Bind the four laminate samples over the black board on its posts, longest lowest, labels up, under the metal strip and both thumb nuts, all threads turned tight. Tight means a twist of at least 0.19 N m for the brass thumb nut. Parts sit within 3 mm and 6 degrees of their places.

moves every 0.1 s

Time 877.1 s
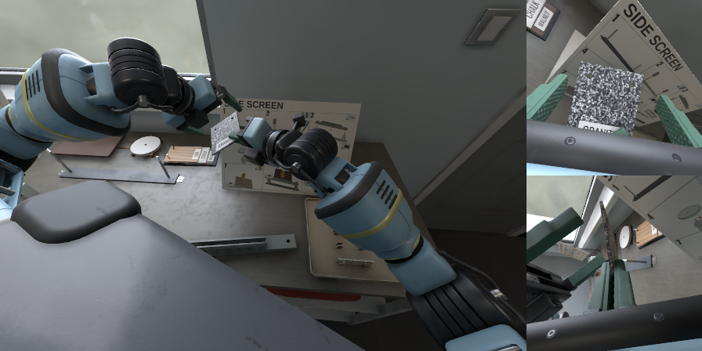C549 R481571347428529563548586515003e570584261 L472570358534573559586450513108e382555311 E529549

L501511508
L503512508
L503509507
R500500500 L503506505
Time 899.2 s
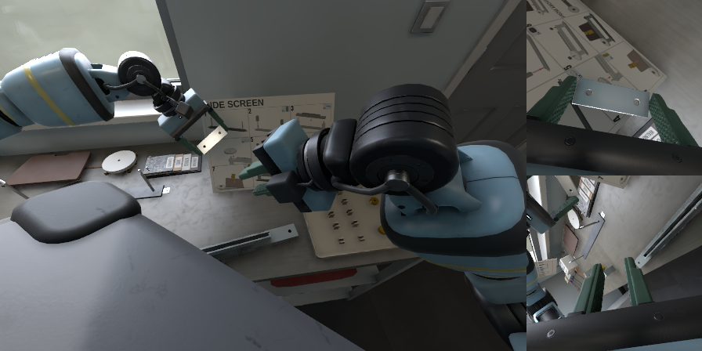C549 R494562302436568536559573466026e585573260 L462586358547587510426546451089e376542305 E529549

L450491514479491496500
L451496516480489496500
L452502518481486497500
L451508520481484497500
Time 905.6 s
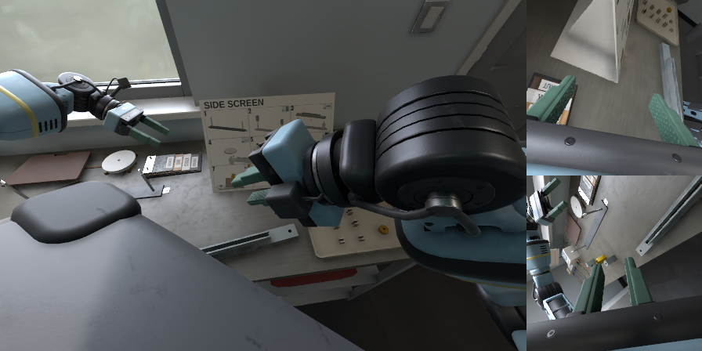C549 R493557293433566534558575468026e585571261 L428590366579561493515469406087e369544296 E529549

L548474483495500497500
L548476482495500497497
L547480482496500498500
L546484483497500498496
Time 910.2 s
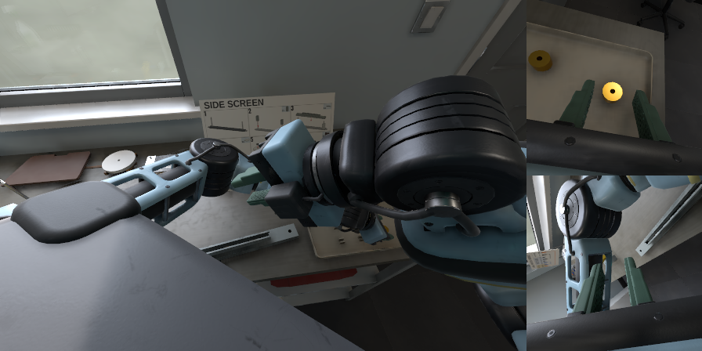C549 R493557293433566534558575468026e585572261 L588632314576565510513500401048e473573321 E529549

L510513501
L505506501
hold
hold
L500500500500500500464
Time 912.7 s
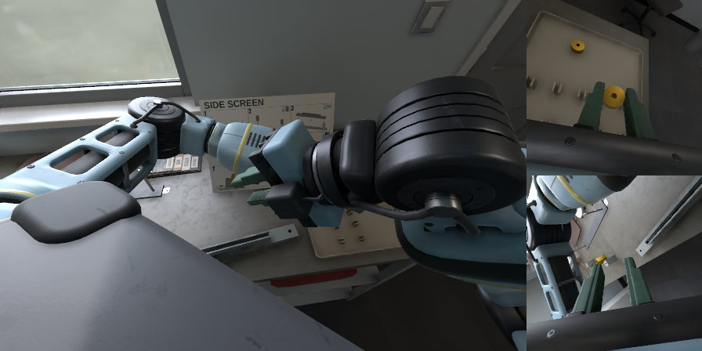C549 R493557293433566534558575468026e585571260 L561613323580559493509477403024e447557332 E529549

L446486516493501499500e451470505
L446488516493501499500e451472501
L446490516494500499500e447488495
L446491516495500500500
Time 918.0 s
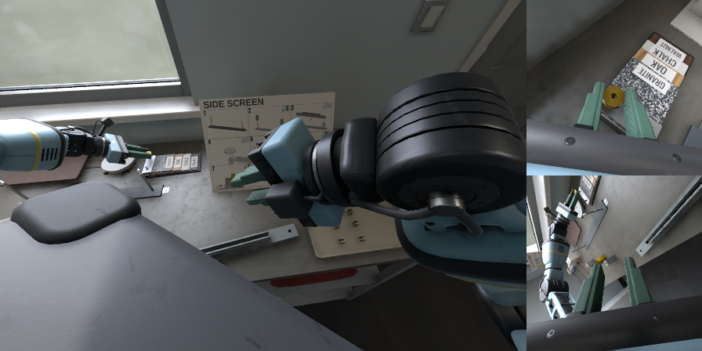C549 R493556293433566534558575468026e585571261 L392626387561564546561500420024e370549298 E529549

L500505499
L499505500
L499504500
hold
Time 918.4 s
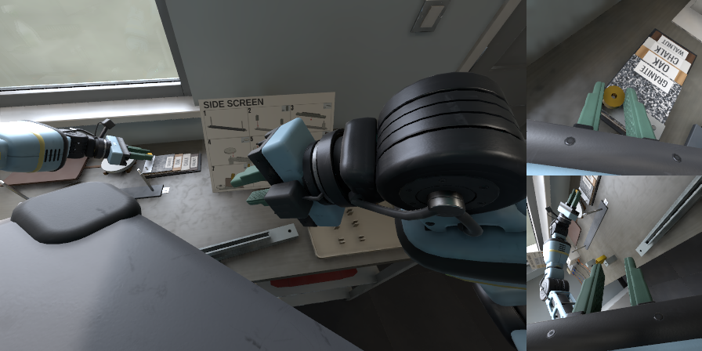C549 R493556293433566534558575468026e585571261 L392627387561564546561500420024e371549299 E529549

hold
L500501500500500500515
hold
L500500500
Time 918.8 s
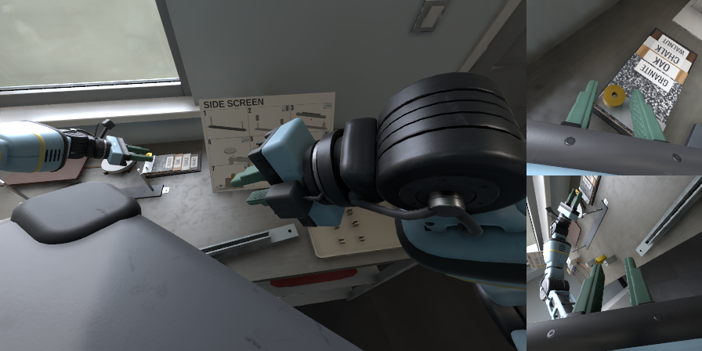C549 R493556293433566534558575468026e585571261 L392628387561564546561500420039e371550299 E529549

hold
L501500500499500502500
L501500500497500505500
L500500500494500508500
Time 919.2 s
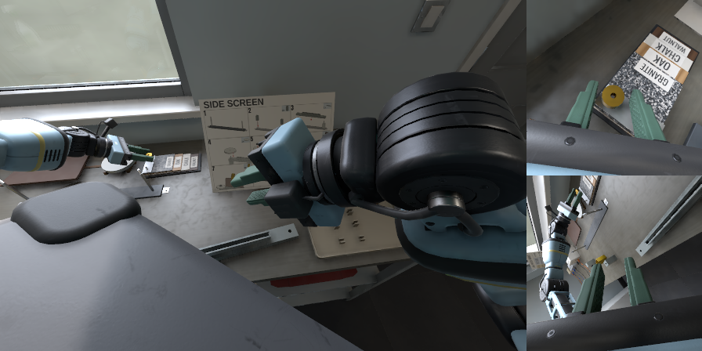C549 R493556293433566534558575468026e585571261 L392628387558569544560500420039e371549298 E529549

L499500500491500511500
L500501499489500513500
L500501499489500514500
L499500500489500515500
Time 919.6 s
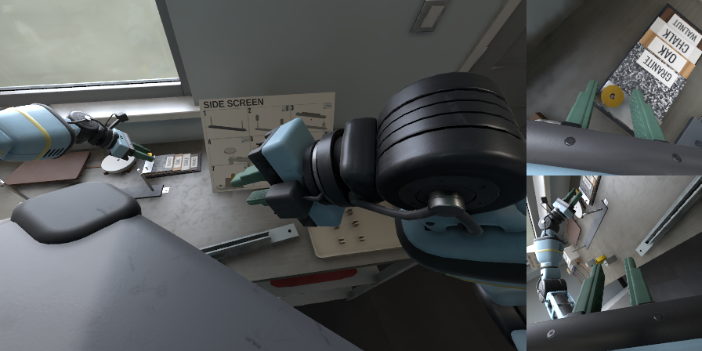C549 R493556293433566534558575468026e585571261 L392628386543584532560499420039e372548299 E529549

L499500499489500515500
L499501499489499515500
L498502499489499514500
L498502499489500514500
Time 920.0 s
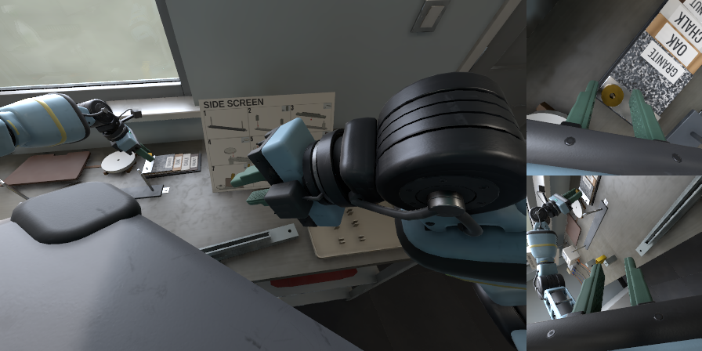C549 R493556293433566534558575468026e585571261 L391628386523596517561499421039e375548304 E529549

L498501499489500515500
L499501499489500515500
L499500499490500514500
L499500499492494510500
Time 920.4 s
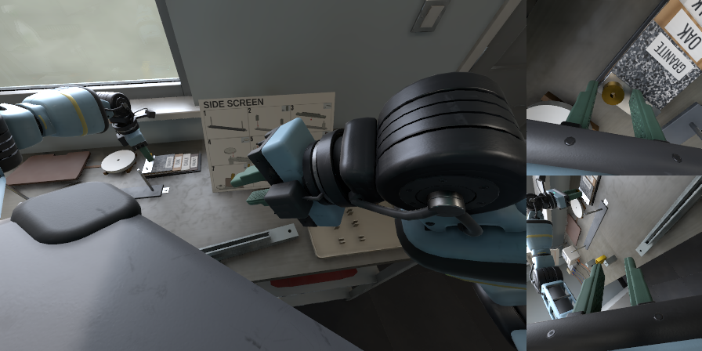C549 R493556293433566534558575468026e585571261 L391628386503600502562500421039e382549311 E529549

L500500499495483505500
L500500500498482501500
L500500500500491500500
hold
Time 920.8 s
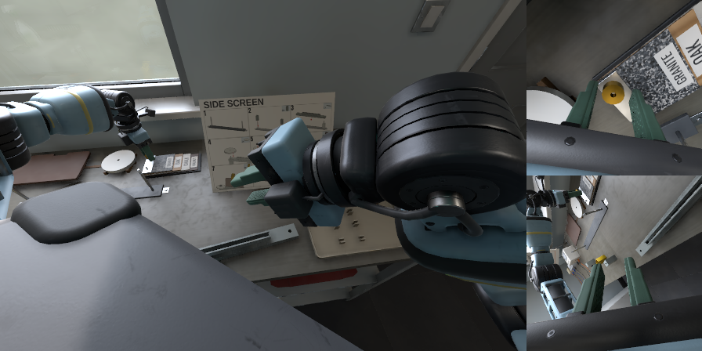C549 R493556293433566534558575468026e585571261 L391628386500600500575500434039e384549313 E529549

hold
L500500500500500500500
L499500501
hold
L500499501
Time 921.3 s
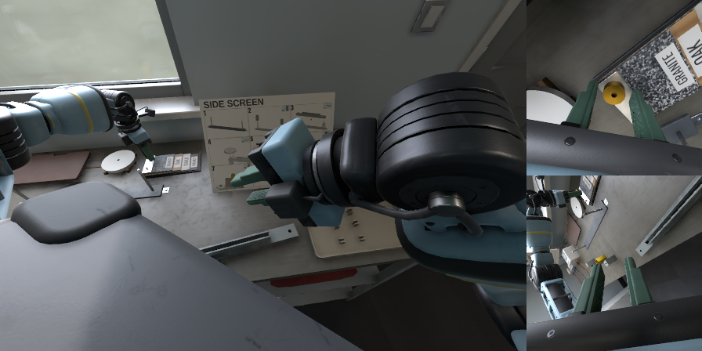C549 R493556293433566534558575468026e585571261 L391628386500600500575500434039e384549313 E529549

hold
L500500501500500500473
hold
L500500500
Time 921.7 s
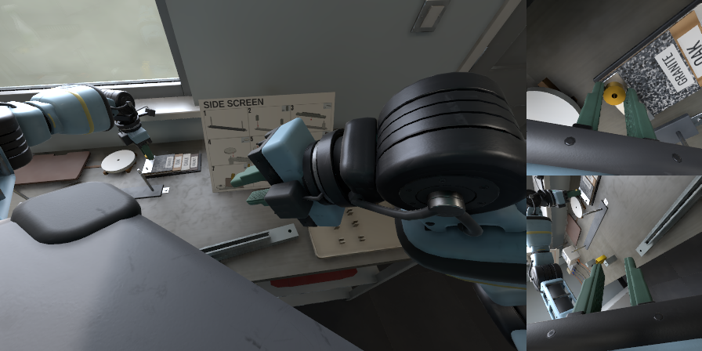C549 R493556293433566534558575468026e585571261 L391628386500600500575500434025e384549313 E529549

hold
hold
hold
L500500500500511500500
L500500500500532500500
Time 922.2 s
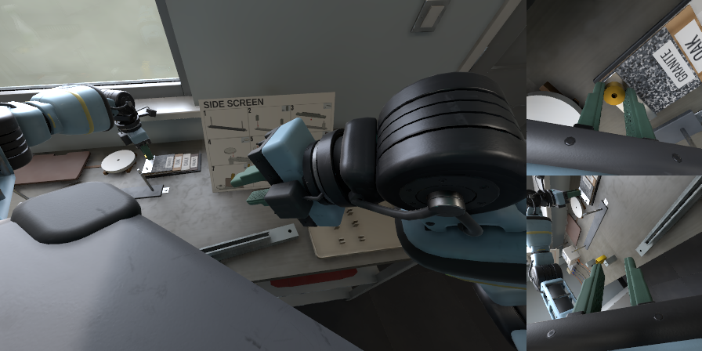C549 R493556293433566534558575468026e585571261 L391628386500600500566500425024e384549313 E529549

L500500500500546500500e500499499
L500500500500550500500
L500500500500551500500
L500500500501551500500
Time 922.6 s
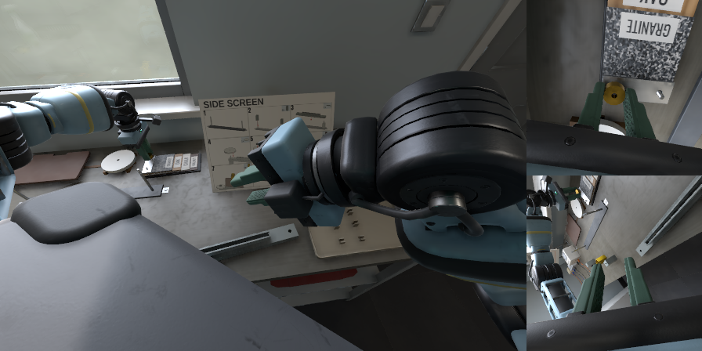C549 R493556293433566534558575468026e585571261 L391628386500600500497500400024e384549313 E529549

L500500500501550500500
L500500500501551501500e500496501
L500500500500551501500
L500500500500551500500
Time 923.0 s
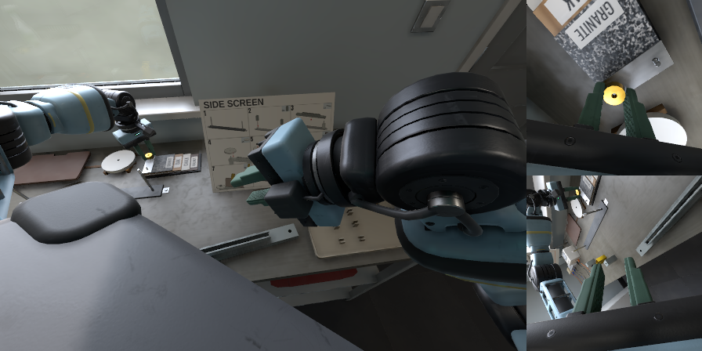C549 R493556293433566534558575468026e585571261 L391628386500600500429500430024e385549314 E529549

L500500500500551500500
L500500500500551500500
L500500500500539500500
L500500500500519500500
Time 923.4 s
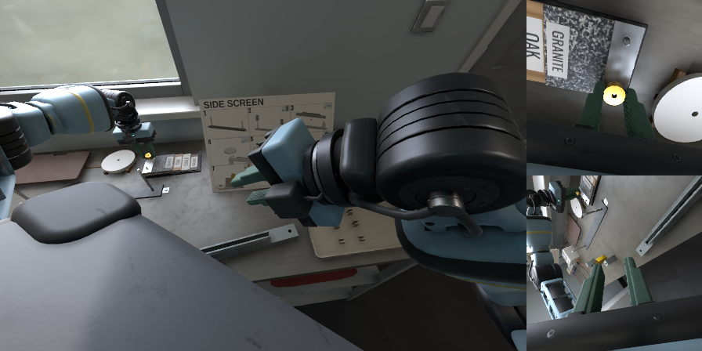C549 R493556293433566534558575468026e585571261 L391628386500600500401500486024e384549313 E529549

L500500500500505500500
hold
hold
L500500500500500500510
hold
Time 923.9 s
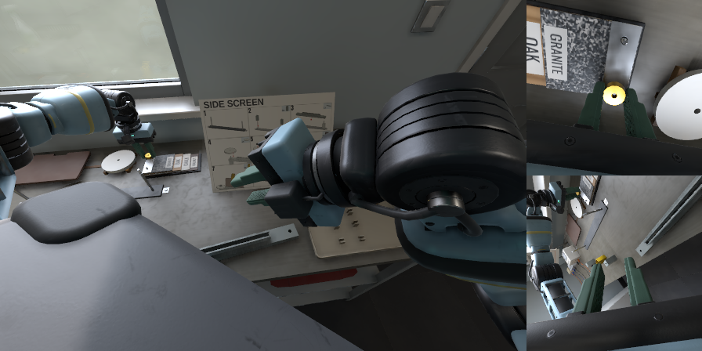C549 R493556293433566534558575468026e585571261 L391628386500600500401500488031e384549313 E529549

hold
hold
L500500500500489500500
L500500500500470500500
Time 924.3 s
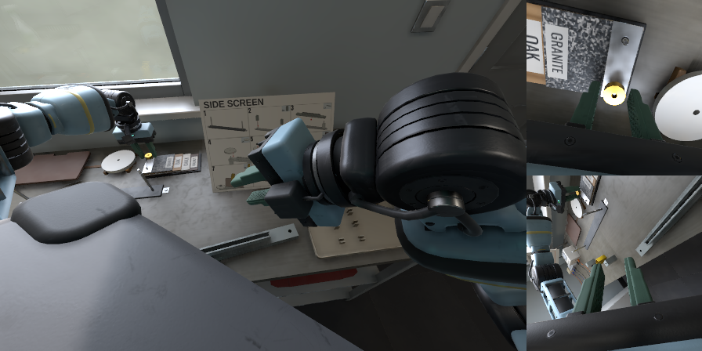C549 R493556293433566534558575468026e585571261 L391628386500600500402500481034e384549313 E529549

L500500500500458500500
L500500500500453500500
L500500500500453500500
L500500500500453500500
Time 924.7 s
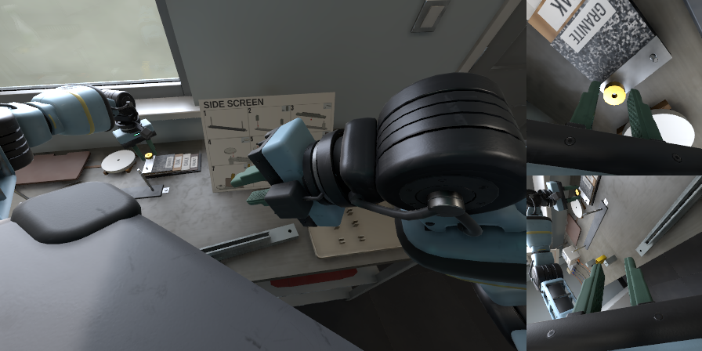C549 R493556293433566534558575468026e585571261 L391628386500600500435500424034e384550313 E529549

L500500499500453499500e500497502
L500500499500453499500
L500500500500453500500
L500500500500453500500
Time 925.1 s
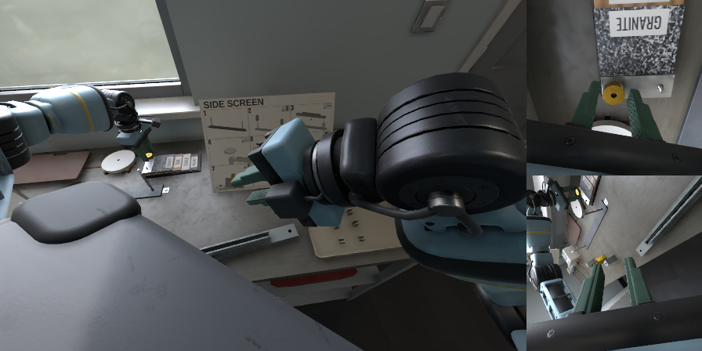C549 R493556293433566534558575468026e585571261 L391628386500600500500500400034e384549313 E529549

L500500501500453500500
L500500500500453500500
L501500500500452500500
L500500500500453500500
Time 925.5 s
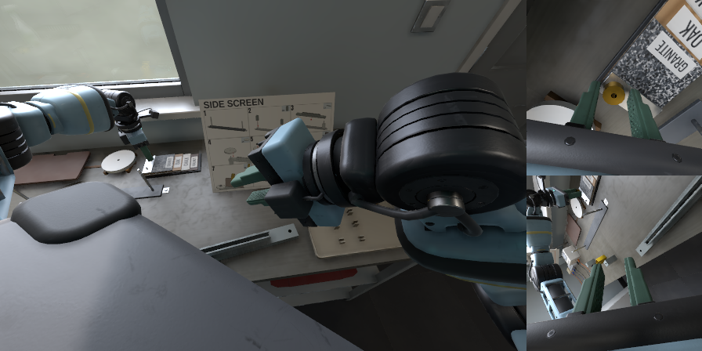C549 R493556293433566534558575468026e585571261 L391628386500600500566500425034e384549313 E529549

L500500500500464500500
L500500500500482500500
hold
hold
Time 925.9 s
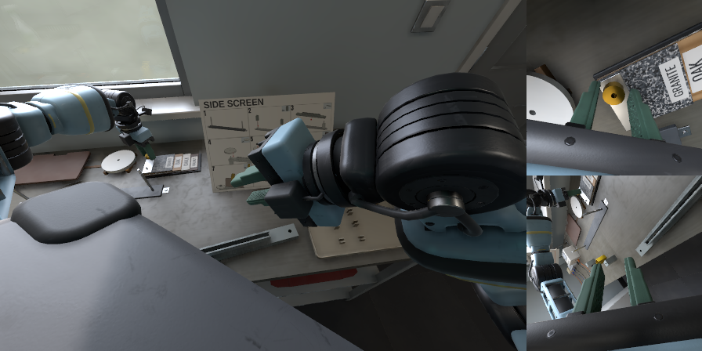C549 R493556293433566534558575468026e585571261 L391628386500600500587500451034e384549313 E529549

L500500500500500500478
hold
hold
hold
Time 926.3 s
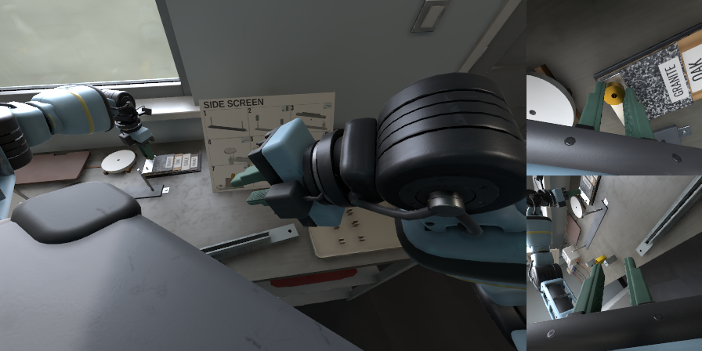C549 R493556293433566534558575468026e585571261 L391628386500600500587500451023e384549313 E529549

L500500500500511500500
L500500500500530500500e501497502
L500500500500543500500
L500500500500547500500
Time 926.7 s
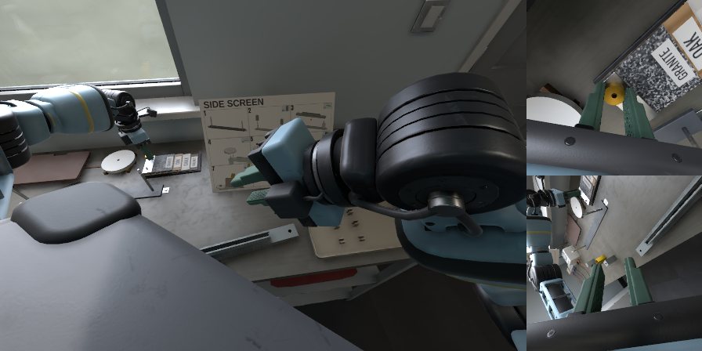C549 R493556293433566534558575468026e585571261 L391628386500600500563500422023e385549314 E529549

L500500500500548500500
L500501500500548500500
L500501500500547500500
L500500500500547500500
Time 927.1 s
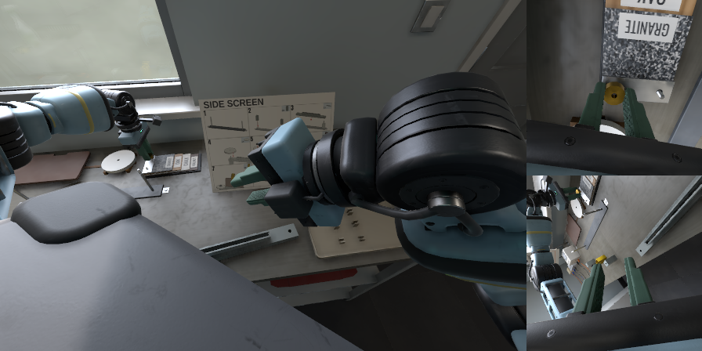C549 R493556293433566534558575468026e585571261 L391628386500600500496500400023e384549313 E529549

L500501500500547500500
L500501500501547500500
L500501500501548500500
L500501500500548500500e501497501
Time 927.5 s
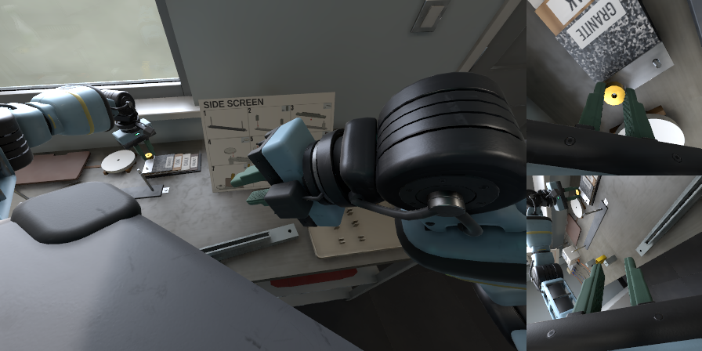C549 R493556293433566534558575468026e585571261 L391628386500600500431500427023e384550313 E529549

L500500500500547500500
L500501500501547500500
L500501500500536500500
L500500500500518500500
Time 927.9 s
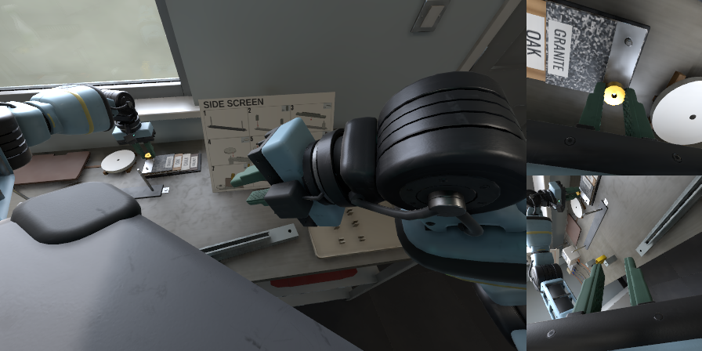C549 R493556293433566534558575468026e585571261 L391628386500600500401500483023e384549313 E529549

hold
hold
L500500500500500500511
hold
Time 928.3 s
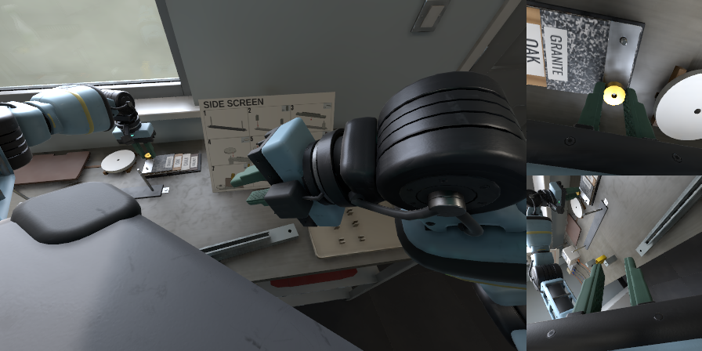C549 R493556293433566534558575468026e585571261 L391628386500600500401500488031e384549313 E529549

hold
hold
L500500500500496500500
L500500500500480500500
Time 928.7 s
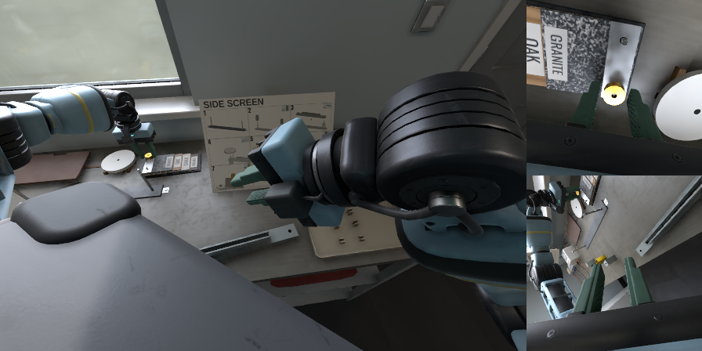C549 R493556293433566534558575468026e585571261 L391628386500600500401500486034e384549313 E529549

L500500500500463500500
L500500500500454500500
L500500500500453500500
L500500500500453500500
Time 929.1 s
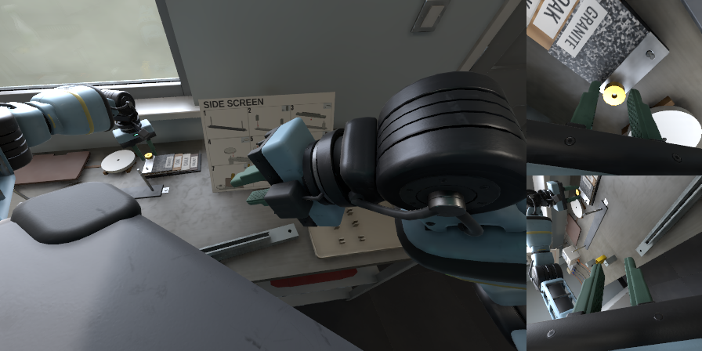C549 R493556293433566534558575468026e585571261 L391628386500600500428500430034e384549313 E529549

L500500500500453500500
L500500500500453500500e501497501
L500500500500452500500
L500500500500452499500
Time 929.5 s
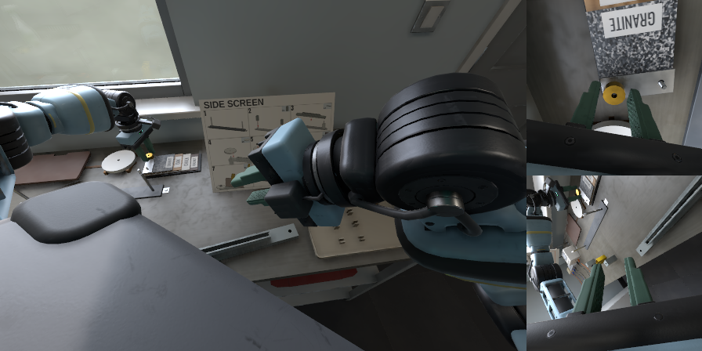C549 R493556293433566534558575468026e585571261 L391629386500600500492500400034e385549314 E529549

L500501500500453499500
L500500500500453500500
L500500500500453500500
L500500500500453500500
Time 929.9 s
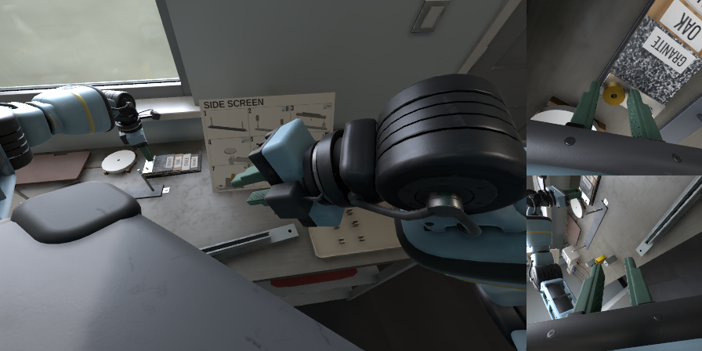C549 R493556293433566534558575468026e585572261 L391629386500600500559500419034e385549313 E529549

L500499500500456500500
L500499500500473500500
L500500500500490500500
hold
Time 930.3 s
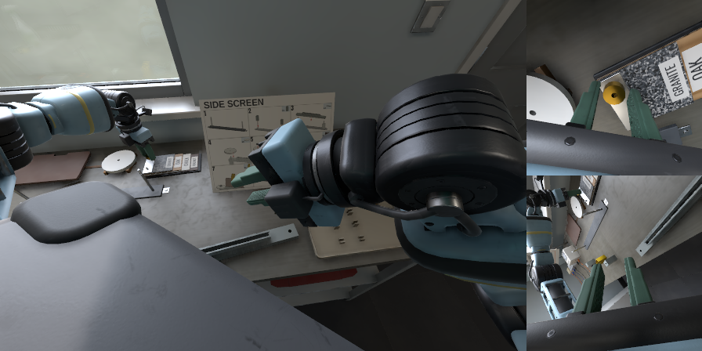C549 R493556293433566534558575468026e585572261 L391629386500600500587500451034e384550313 E529549

L500500500500500500479
hold
hold
hold
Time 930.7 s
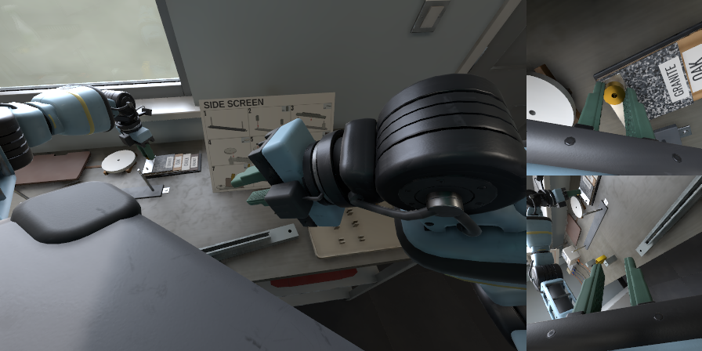C549 R493556293433566534558575468026e585571261 L391629386500600500587500451024e384550313 E529549

L500500500500504500500
L500500500500520500500
L500500500500537500500e501497502
L500500500500546500500
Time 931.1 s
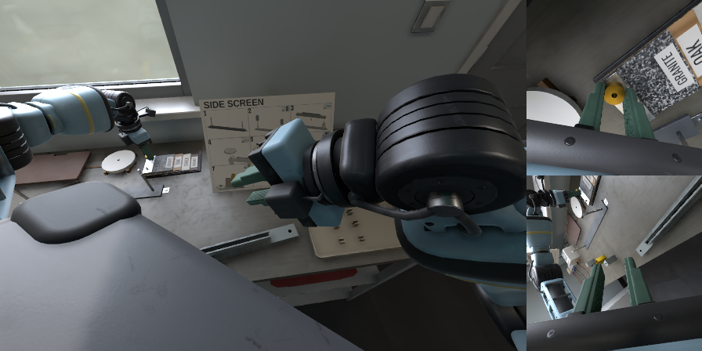C549 R493556293433566534558575468026e585571261 L391628386500600500569500428023e385549313 E529549

L500500500500548500500
L500500500500548500500
L500500500500547500500
L500500500500547500500
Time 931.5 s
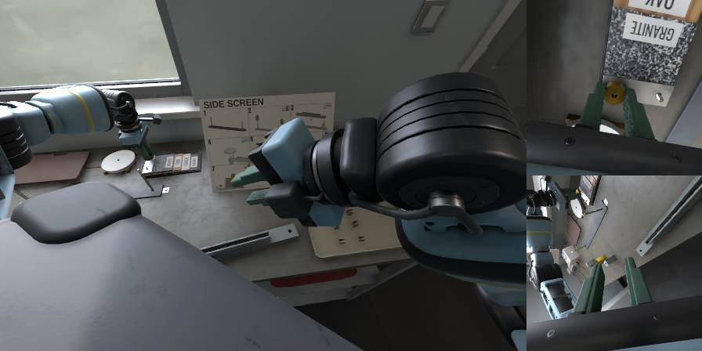C549 R493556293433566534558575468026e585571261 L391628386500600500505500400023e385549313 E529549

L500500500501547500500
L500500500501547500500
L500500500500547500500
L500500500500547501500
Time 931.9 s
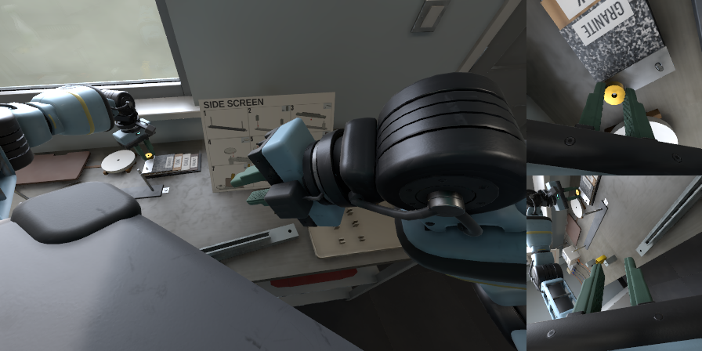C549 R493556293433566534558575468026e585571261 L391628386500600500438500421023e385550313 E529549

L500500500501547500500e499497499
L500500500500548500500
L500500500500545500500
L500500500500528500500
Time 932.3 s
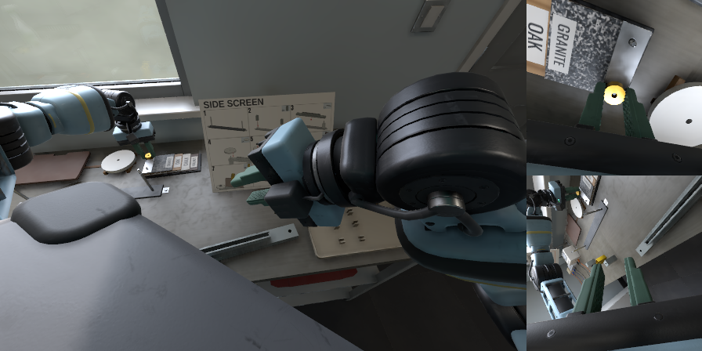C549 R493556293433566534558575468026e585571261 L391628386500600500402500479023e385549313 E529549

hold
hold
hold
L500500499500500500511
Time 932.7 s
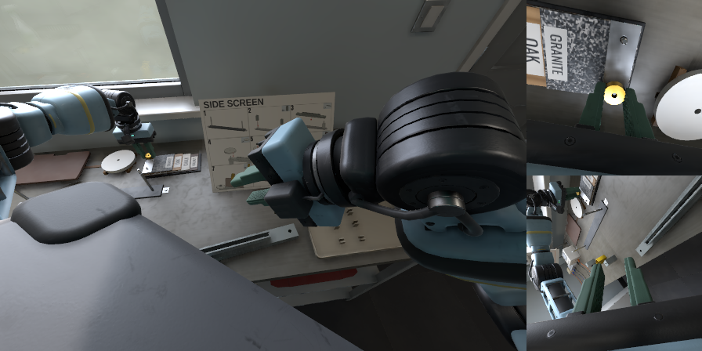C549 R493556293433566534558575468026e585571261 L391628386500600500401500488023e385549313 E529549

hold
L500500500
hold
L500500500500489500500
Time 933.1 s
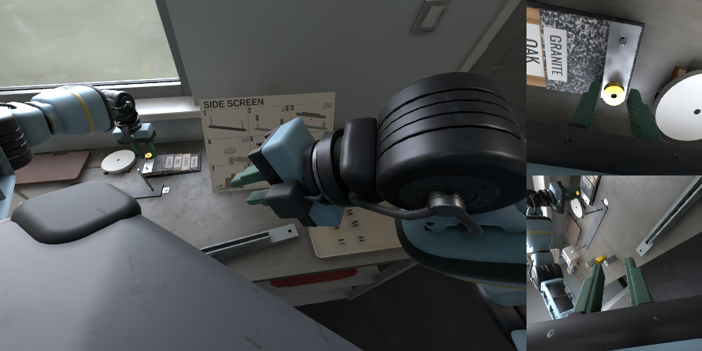C549 R493556293433566534558575468026e585571261 L391628386500600500401500488034e384549313 E529549

L500500500500470500500
L500500500500458500500
L500500500500454500500
L500500500500453500500
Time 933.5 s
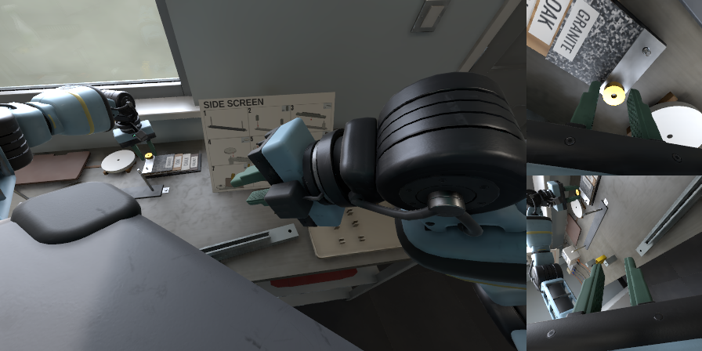C549 R493556293433566534558575468026e585571261 L391628386500600500422500437034e384550313 E529549

L500500500500452500500
L500500500500452500500e501497502
L500500500500453500500
L500500501500453500500
